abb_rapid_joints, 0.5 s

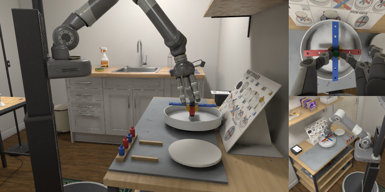R joints 2 44 -33 105 23 24 68, 587 -339 148, 17 -29 -94, -57 -81 15, 18, tips 0 -23 176, 30 102 172, 0 18 178, -30 104 172. Torso joints 893. Base. Camera 33 -1181 416, 34 91 -25, 93 -36 -2
MoveAbsJ [2.3,43.8,-32.5,105.3,22.9,24.3,68.3], vmax, fine, tool0;
g_MoveTo 17.8;
Set_thumb [0.0,-23.5,175.6];
Set_index [30.3,102.3,172.4];
Set_middle [0.0,17.7,178.3];
Set_ring [-30.3,103.9,171.8];
Set_torso [893.1];
Set_base [0.0,0.0,0.0];

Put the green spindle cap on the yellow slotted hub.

MoveAbsJ [2.3,43.7,-32.5,105.4,22.9,24.3,68.3], vmax, fine, tool0;
g_MoveTo 29.7;
Set_thumb [0.0,-27.6,175.7];
Set_index [30.3,110.9,167.1];
Set_middle [0.0,25.5,178.3];
Set_ring [-30.3,111.4,166.9];
